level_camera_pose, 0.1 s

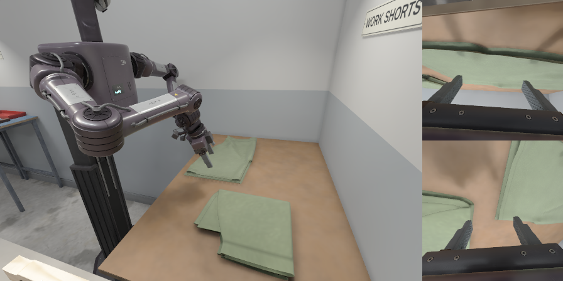R -20 389 703, 33 93 16, 7 -19 98, 75. L -39 478 986, 66 64 -39, 51 0 86, 110. Base. Camera 538, -2 40 91, 100 4 0
R495597426533593516507481598075 L490619497566564461551500586110 B500500500

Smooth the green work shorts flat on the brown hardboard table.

L496619505565564459553500584110
